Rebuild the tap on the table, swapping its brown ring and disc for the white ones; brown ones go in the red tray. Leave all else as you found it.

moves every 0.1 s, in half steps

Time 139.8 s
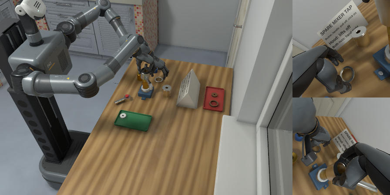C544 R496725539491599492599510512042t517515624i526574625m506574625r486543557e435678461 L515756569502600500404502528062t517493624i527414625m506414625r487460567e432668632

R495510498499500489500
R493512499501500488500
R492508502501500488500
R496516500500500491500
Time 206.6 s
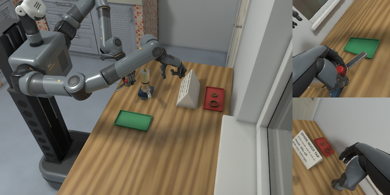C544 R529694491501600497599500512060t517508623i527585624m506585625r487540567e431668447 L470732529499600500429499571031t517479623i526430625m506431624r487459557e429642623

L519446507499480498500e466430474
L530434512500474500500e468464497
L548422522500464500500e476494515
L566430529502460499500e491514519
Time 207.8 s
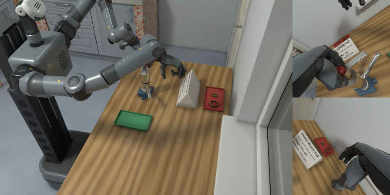C544 R529695491501600497599500512060t517508623i527585624m506585625r487540567e431668447 L496711540500600500401500514031t517479623i526430625m506431624r486458556e428639621

hold
R499498503
hold
R500500500 L497500499
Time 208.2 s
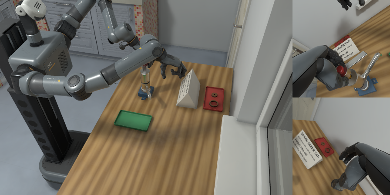C544 R529694491501600497599500512060t517508623i527585624m506585625r487540567e431668447 L496712540500600500401500514031t517479623i526430625m506431624r486458556e428639621

hold
hold
L499504503494500505500
L498510505488500508500
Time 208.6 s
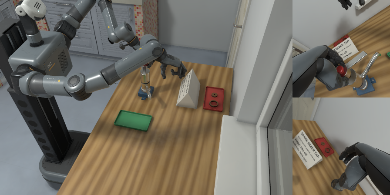C544 R529695491501600497599500512060t517508623i527585624m506585625r487540567e431668447 L496712540498600497401498514031t517479623i526430625m506431624r486458556e428639622

L498512505489500505500
L499512503
L500510500
L500508500
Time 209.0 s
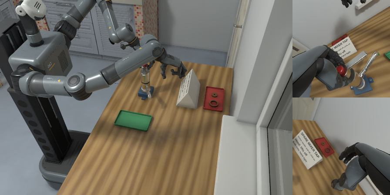C544 R530695491501600497599500512060t517508623i527585624m506585625r487540567e431668447 L496715540496600493401497514031t517479623i526430625m506431624r486458556e428641623

L500504500
hold
hold
hold
L499510498t504466489i499518495m500515495
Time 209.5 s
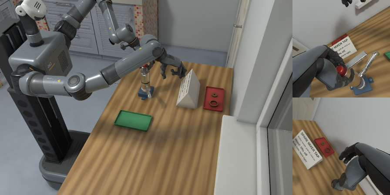C544 R530695491501600497599500512060t517508623i527585624m506585625r487540567e431668447 L496715540496600493401497514031t517479623i526430625m506431624r486458556e428642623

L499520498t507453478i498526491m500522490
L498524501t507451476i498527490m500523489
L500522500t507450475i498529489m500526489
L498528501m500525489
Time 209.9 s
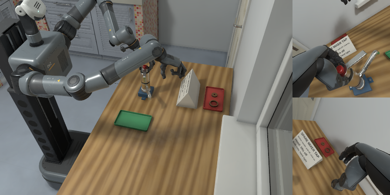C544 R529694491501600497599499512060t517508623i527585624m506585625r487540567e431668447 L496718540497600493401498514030t517477623i526430625m506432624r486458556e429643623

L500534500
R505504497 L500536500
L500540500
R507504497
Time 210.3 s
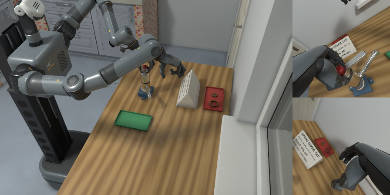C544 R529694492501600497599499512060t517508623i527585624m506585625r487540567e431668447 L496719540499600493401500514030t516478623i526431624m506432623r486458556e430643623

L500536500
L500528500
L498520501
L498518501
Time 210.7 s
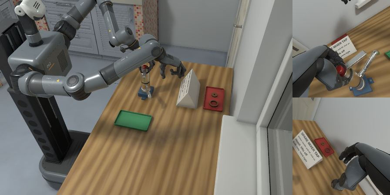C544 R529694491501600497599499512060t517508623i527585624m506585625r487540567e431668447 L496719540498600493401499514030t516478623i526431624m506432623r486458556e429643623

Le503494492
hold
hold
R504504500 L498512501
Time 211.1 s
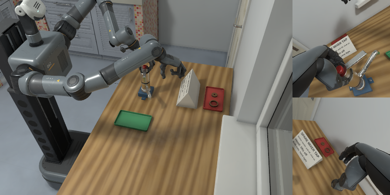C544 R529694491501600497599499512060t517508623i527585624m506585625r487540567e431668447 L496719540498600493401499514030t516478623i526431624m506432623r486458556e429642623

L498504501
R503502501 L498498501
L498492501
hold
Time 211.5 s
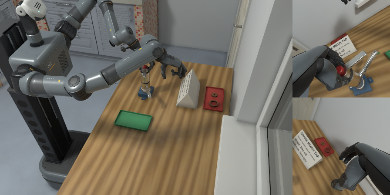C544 R530695491501600497599500512060t517508623i527585624m506585625r487540567e431668447 L496718540497600493401498514030t516478623i526431624m506432624r486458556e429642623

hold
L497492499t505460484i498521493m500519492
Lt501485497i499507499m500507498
Lt500501500i500499500m500499500
Lt500501500i500499500
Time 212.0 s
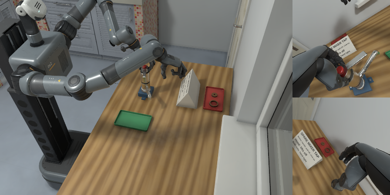C544 R530694491501600497599500512060t517508623i527585624m506585625r487540567e431668447 L496718540497600493401498514034t515481624i526429625m506431624r486458556e429642623

L498494501t500501500i500499500m500499500
Lt500501500i500498500m500498500
L498498501t501505500i500495500m500495500r500501502
L498494501t501508500i501489500m500490500r500501505
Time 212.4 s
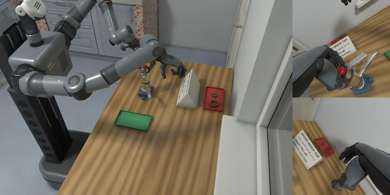C544 R530694491501600497599500512060t517508623i527585624m506585625r487540567e431668447 L496717540497600493401497514042t516484624i526425625m506426624r487458558e428642623

R499500498 L499482498t501505500i501493500m500492500r500501505
L499468498t501501500i500498500m500497500r500501506
L501450502i500502500r500501505
L501438511t500498500r500501504
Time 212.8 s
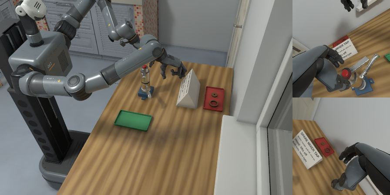C544 R529694491501600497599500512060t517508623i527585624m506585625r487540567e431668447 L496708541497600493401498514049t517487624i527421625m506421624r487460565e426640624

L504436538
L510446564r500500501
L513458584
L514468593
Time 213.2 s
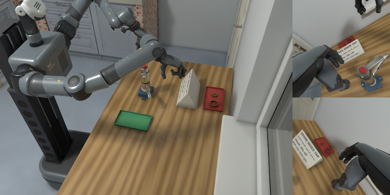C544 R529694491501600497599500512060t517508623i527585624m506585625r487540567e431668447 L497698552497600493401498514048t517486624i526421625m506421624r487460566e418643632

R501500502 L512478583
L511484566
L509488549
R498500496 L506490532
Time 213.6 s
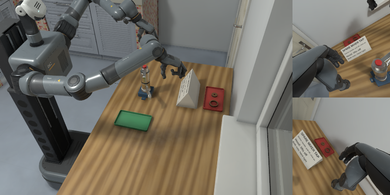C544 R530694491501600497599500512060t517508623i527585624m506585625r487540567e431668447 L500694568496600493401497514048t517486624i526421625m506421624r487460566e411649638

L503496516
L500498504
R500500500
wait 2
R501500502 L500500500
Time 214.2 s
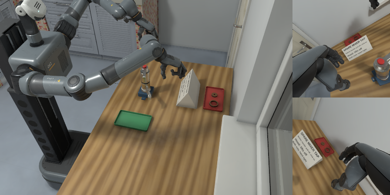C544 R529695491501600497599500512060t517508623i527585624m506585625r487540567e431668447 L500694570496600493401497514048t517486624i526421625m506421624r487460566e410650639

hold
hold
hold
hold
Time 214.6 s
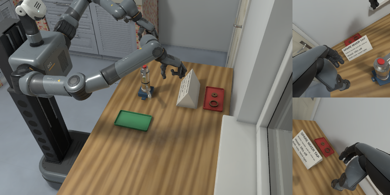C544 R530695491501600497599500512060t517508623i527585624m506585625r487540567e431668447 L500694570496600493401497514048t517486624i526421625m506421624r487460566e410650639

hold
hold
hold
hold
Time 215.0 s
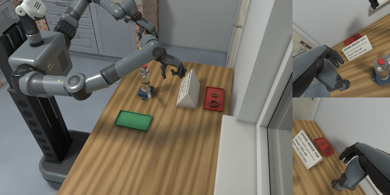C544 R530695491501600497599500512060t517508623i527585624m506585625r487540567e431668447 L500694570496600493401497514048t517486624i526421625m506421624r487460566e410650639

done
